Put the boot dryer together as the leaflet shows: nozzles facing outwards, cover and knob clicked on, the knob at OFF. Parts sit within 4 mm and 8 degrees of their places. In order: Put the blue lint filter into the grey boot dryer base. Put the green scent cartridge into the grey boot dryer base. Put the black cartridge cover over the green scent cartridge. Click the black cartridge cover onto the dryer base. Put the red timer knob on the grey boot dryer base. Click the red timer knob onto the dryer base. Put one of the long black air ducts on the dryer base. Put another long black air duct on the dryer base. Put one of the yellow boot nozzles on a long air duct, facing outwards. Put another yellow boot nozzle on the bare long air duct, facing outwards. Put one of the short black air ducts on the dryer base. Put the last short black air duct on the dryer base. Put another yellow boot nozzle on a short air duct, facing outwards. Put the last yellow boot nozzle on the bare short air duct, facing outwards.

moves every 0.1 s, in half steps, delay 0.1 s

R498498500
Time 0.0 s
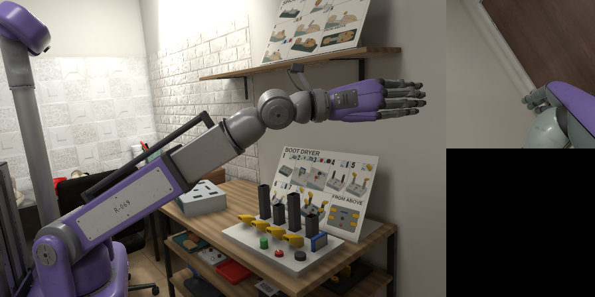C511 R579509398583519552555477420093t515490622i521603619m504605623r487605619l472601598e500521398

hold
Ri501500500r500493502l500498501
Ri502500500m501500500r500464501l501481507
Rm502500500r501442485l504457503
Rm502500500r503439464l509440482
Ri501500500r504462462l509452467
Rr503484472
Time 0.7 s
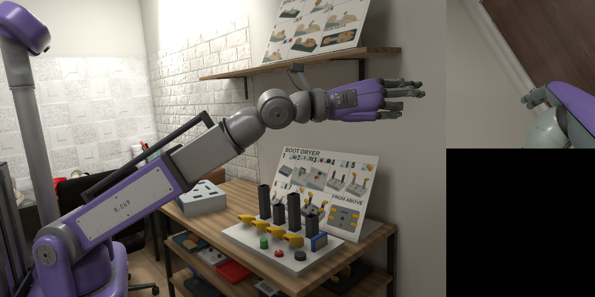C511 R579509398583519552555477420093t515490622i523603619m506605623r490539598l477547595e500521398

Rr501497491l502495487
Rr500499497l502499498
R500496498r500499498l501499498
R500488498e502490498
R498476500e500476500
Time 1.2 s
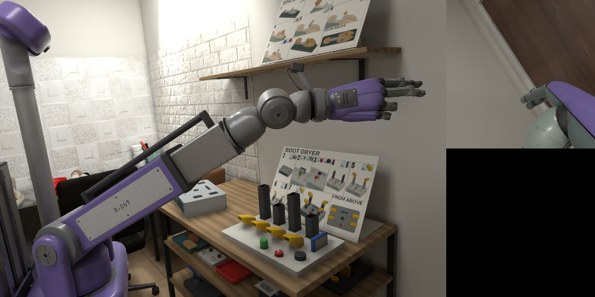C511 R579508398583519552555477420093t515490622i524603619m506605623r491531580l481533572e500520398

R498462500l501500498e500464502
R498454500r500500499e500456500
R498446500e500448500
R498440500e500442500
R500442498r500500499e502444500
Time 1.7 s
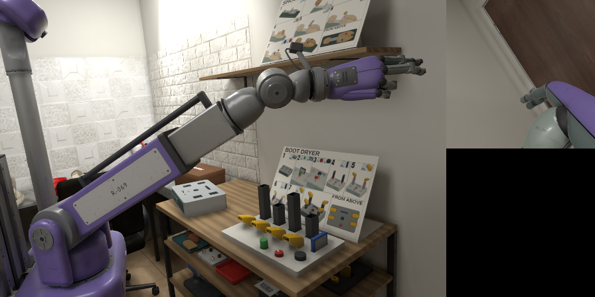C511 R578495398583519552555477420093t515490622i524603619m506605623r491531579l482533570e500508398

R500446498e502448500
R498452500e500454500
R498452500e500454500
R498450500e500452500
R500452498e500452500
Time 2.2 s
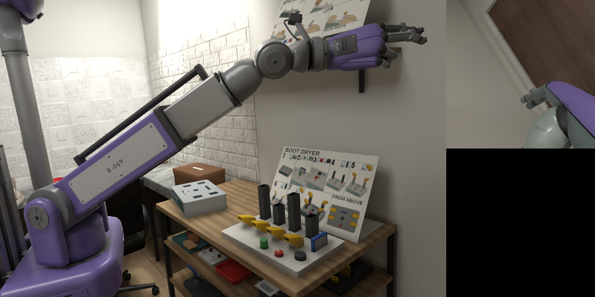C511 R579484398583519552555477420093t515490622i524603619m506605623r491531579l482533570e500497398

R498454500e500456500
R498456500e500458500
R498452500e500454500
R500454498e500454500
R500456498e502458498
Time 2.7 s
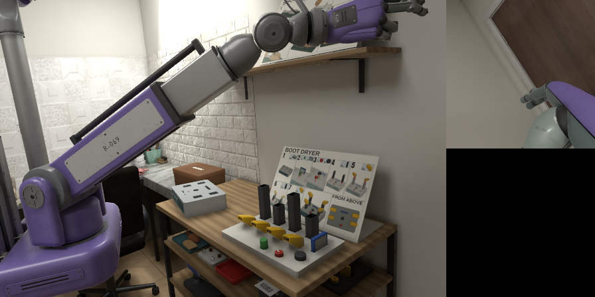C511 R579471398583519552555477420093t515490622i524603619m506605623r491531579l482533570e500485398

R498458500e500460500
R498460500e498460500
R498466500e500466502
R498476498e500478498
hold
